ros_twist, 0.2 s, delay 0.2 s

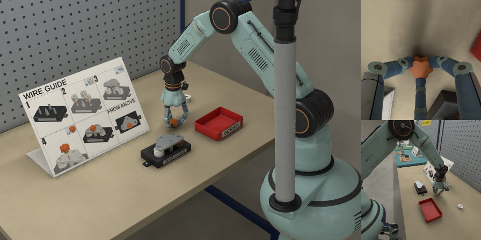R 525 -15 24, 0 1 -100, -94 35 0, 26, tips 0 -21 146, 18 10 146, -18 10 147. Base. Camera -558 1183 1046, 56 -64 -53, -76 -66 -1

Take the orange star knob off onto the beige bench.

twist: {linear: {x: 0.000, y: 0.000, z: 0.000}, angular: {x: 0.00, y: 0.00, z: 0.00}}
gripper: {position: 0.036}
thumb: {thumb_x: 0.000, thumb_y: -0.026, thumb_z: 0.001}
index: {index_x: 0.019, index_y: 0.012, index_z: 0.001}
middle: {middle_x: -0.019, middle_y: 0.007, middle_z: 0.002}
cmd_vel: {linear: {x: 0.000, y: 0.000}, angular: {z: 0.00}}
